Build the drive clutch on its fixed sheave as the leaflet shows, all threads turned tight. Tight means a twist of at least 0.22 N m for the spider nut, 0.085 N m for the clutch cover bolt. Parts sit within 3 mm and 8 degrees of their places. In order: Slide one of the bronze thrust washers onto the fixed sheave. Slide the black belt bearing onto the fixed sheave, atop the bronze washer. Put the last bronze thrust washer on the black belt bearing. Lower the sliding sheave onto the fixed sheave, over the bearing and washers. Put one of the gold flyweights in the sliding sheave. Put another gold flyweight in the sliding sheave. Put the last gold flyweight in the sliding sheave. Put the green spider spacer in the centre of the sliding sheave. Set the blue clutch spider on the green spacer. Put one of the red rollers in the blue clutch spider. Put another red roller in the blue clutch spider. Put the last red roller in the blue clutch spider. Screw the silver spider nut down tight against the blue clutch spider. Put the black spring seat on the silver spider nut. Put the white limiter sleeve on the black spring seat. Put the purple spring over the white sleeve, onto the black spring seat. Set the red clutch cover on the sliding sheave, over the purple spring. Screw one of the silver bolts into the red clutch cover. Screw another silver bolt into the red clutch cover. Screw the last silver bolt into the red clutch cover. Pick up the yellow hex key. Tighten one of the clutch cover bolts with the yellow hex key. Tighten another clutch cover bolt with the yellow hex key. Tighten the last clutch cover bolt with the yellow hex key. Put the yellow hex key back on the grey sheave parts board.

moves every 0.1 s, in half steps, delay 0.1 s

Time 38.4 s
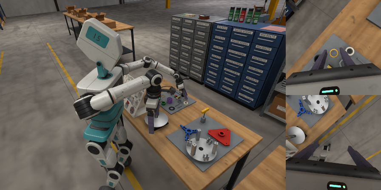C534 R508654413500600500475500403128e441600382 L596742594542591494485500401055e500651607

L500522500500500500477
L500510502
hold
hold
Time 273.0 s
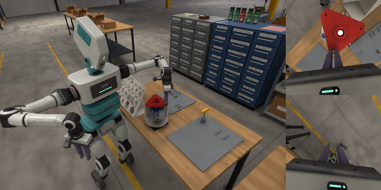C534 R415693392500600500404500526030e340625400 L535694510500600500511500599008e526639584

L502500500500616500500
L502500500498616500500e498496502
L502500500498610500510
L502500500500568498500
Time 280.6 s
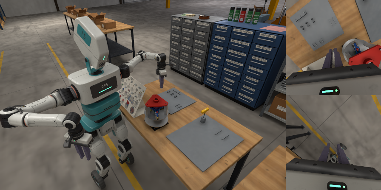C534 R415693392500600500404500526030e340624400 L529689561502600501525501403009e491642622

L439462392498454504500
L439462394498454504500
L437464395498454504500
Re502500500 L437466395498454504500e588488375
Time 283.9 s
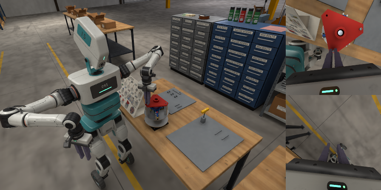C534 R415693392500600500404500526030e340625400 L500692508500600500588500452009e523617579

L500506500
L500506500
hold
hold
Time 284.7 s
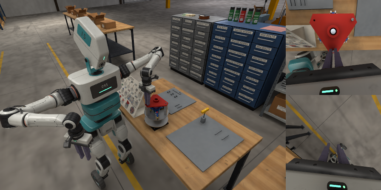C534 R415693392500600500404500526030e340625400 L500693508500600500557500418009e524619579

L500502500500612500500
L500502500500612502500e504510502
L500502500498612502500
L500502500498612500500e500506502
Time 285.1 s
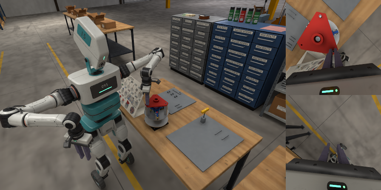C534 R415693392500600500404500526030e340625400 L500693508500600501475501403009e524621579

L500502500500612500500
L500500500500610500500
L500500500500610502500
L500500500498612502500e500506502
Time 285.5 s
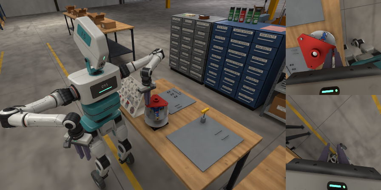C534 R415693392500600500404500526030e340625400 L500693508500600501411500455009e525623579

L500502500498612500500
L498502500498612500500
L500500500500612500500
L500500500500610502500e502504498
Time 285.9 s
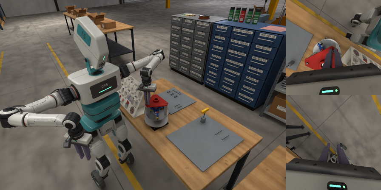C534 R415693392500600500404500526030e340625400 L500693508500600500407500538009e526625579

L500500500500610502500
L498500500500612500500
L498500500500612500500
L500500500500610502500e500502500
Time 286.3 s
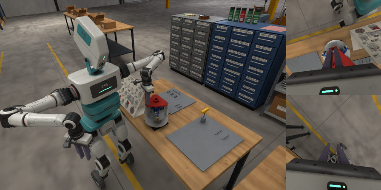C534 R415693392500600500404500526030e340624400 L500693508500600500467500594009e526627578

L500500500500610502500
L500500500500612500500
L500500500498612500500
L500500500498612500500e500504502
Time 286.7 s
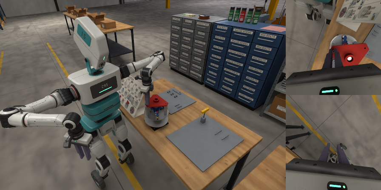C534 R415693392500600500404500526030e340625400 L500693508500600501549500587009e527628578

L500500500500612500500
L500500500500612500500
L500500500500610500500e500502500
L500500500498602500500
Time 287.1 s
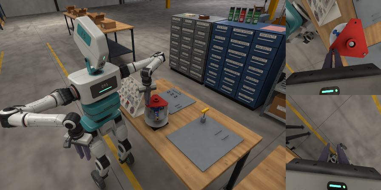C534 R415693392500600500404500526030e340624400 L500693508500600501598500520009e527630578

L500500500500564500500
L500500500500522500500
hold
L500500500500500500500
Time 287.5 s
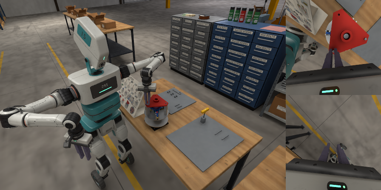C534 R415693392500600500404500526030e340625400 L500693508500600500598500481009e527630578

L500500500500500500510
hold
hold
hold
L500500500500492500500
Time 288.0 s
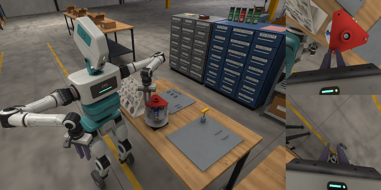C534 R415693392500600500404500526030e340625400 L500693508500600500598500481019e527630578

L500500500500454500500
L500500500500412500500
L498500500500392500500e498492500
L498500500500388500500
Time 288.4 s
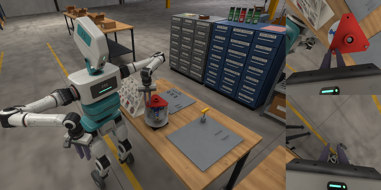C534 R415693392500600500404500526030e340625400 L500693508500600500599500516019e527630578

L500500500500388500500
L500500500500388500500e496488500
L500500500500390500500
L500500498500390500500
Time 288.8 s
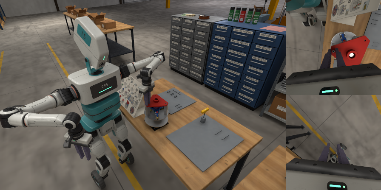C534 R415693392500600500404500526030e340625400 L500693508500600500553500585019e526628578

L500500500500388500500
L500500500500388500500e498492500
L500500500500388500500
L500500500500388500500
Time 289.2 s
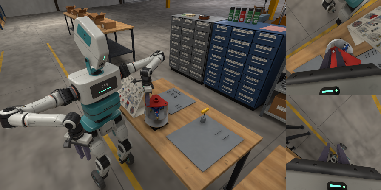C534 R415693392500600500404500526030e340625400 L499693508500600500471500596019e526627578

L500500500500390500500e496490500
L500500500500390500500
L500498498500388500500
L500500500500388500500e496490500
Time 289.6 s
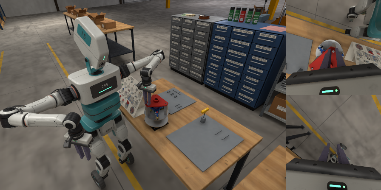C534 R415693392500600500404500526030e340625400 L500693508500600500409500541019e526625579

L502500500500388500500
L500500500500388500500
L500500500500390500500e496490500
L500500500502390500500
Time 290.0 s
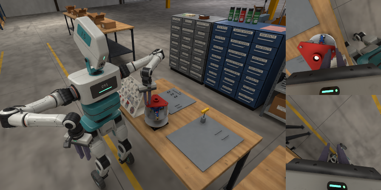C534 R415693392500600500404500526030e340625400 L500693508499600500409500458019e525624579

L500500500502388500500
L500500500500388498500
L500500502500390498500e494488503
L500500502500390500500
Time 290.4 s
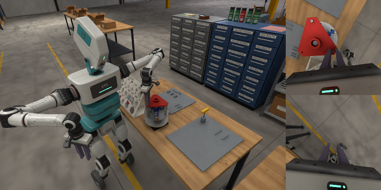C534 R415693392500600500404500526030e340625400 L500693508500600500472500404019e525622579

L500500500500388500500
L500500500502388500500e498488498
L500500500502388500500
L500498500500396500481
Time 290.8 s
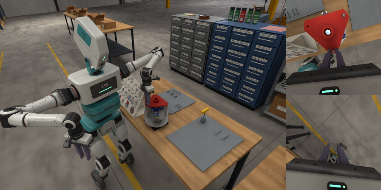C534 R415693392500600500404500526030e340625400 L500693508500600500553501415019e524619579

L500500500500436500500e496490500
L500500500500478500500
hold
hold
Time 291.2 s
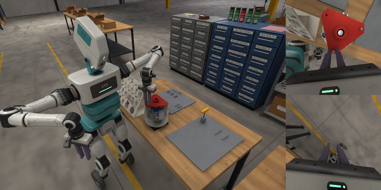C534 R415693392500600500404500526030e340625400 L500693508500600500587500452012e523618579

hold
L500500500500508500500
L500502500500548500500
L500502500500590500500
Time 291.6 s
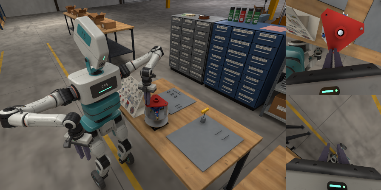C534 R415693392500600500404500526030e340625400 L500693508500600500586500450008e523618579

L500500500500608500500
L500500500500612500500e504510500
L500500500500612500500
L500502500500610502500e502506502
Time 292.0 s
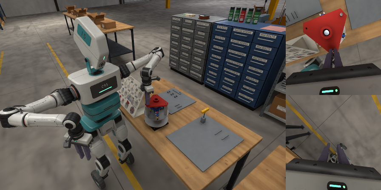C534 R415693392500600500404500526030e340625400 L500693508500600501528501404008e524620579

L500502500500610502500
L500502500498612500500
L500500500498612500500e502508502
L500500500500612500500
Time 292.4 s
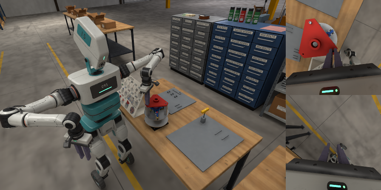C534 R415693392500600500404500526030e340625400 L500693508500600500446500416008e525622579

L500502498500612500500
L500502498500610502500e502506498
L500500500500610502500
L500500500498612502500
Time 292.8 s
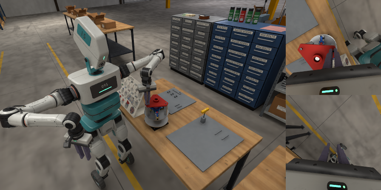C534 R415693392500600500404500526030e340625400 L500693508500600501401500485008e525624578

L500500500498612502500e500506502
L500500500500612500500
L498502500500612500500
L500502500500610500500
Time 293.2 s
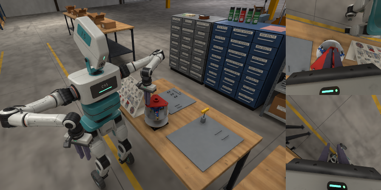C534 R415693392500600500404500526030e340625400 L500693508500600500424500565008e526625578

L500500500500610502500e502506500
L500500500500612502500
L500502500500612500500
L498502500500612500500e502504500
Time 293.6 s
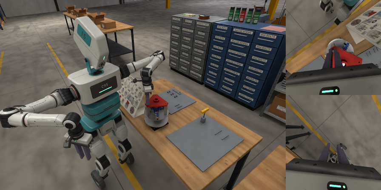C534 R415693392500600500404500526030e340625400 L500693508500600501499499600008e526627578

L500500500500612502500
L500500500500612502500
L500502500498610502500e500508502
L500502500498610500500
